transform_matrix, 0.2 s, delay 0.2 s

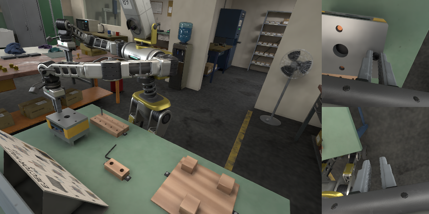R 365 -340 291, 0 0 -100, 23 -97 0, 17. L 532 -41 138, 0 0 -100, 21 -98 0, 12. Base. Camera 667 821 590, -62 -63 -47, -74 66 9
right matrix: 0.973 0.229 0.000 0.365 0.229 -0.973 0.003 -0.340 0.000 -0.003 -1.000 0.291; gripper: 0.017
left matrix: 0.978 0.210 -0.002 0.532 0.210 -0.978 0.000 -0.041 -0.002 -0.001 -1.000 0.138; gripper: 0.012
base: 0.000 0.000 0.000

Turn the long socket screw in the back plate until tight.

right matrix: 0.973 0.229 0.000 0.365 0.229 -0.973 0.003 -0.340 0.001 -0.003 -1.000 0.292
left matrix: 0.760 -0.649 -0.002 0.533 -0.649 -0.760 0.003 -0.041 -0.003 -0.001 -1.000 0.139; gripper: 0.000
